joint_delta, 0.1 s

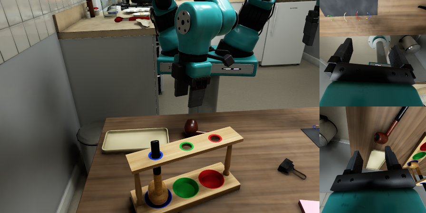R joints -21 53 87 -30 52 96, 696 -47 902, 3 -8 -100, 80 60 -3, 58. L joints -7 30 94 -23 60 19, 641 281 1040, 0 0 -100, 0 -100 0, 94. Camera 1247 -14 1181, -86 -17 -49, -17 98 -4

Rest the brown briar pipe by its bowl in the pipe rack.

R491529464501515589500
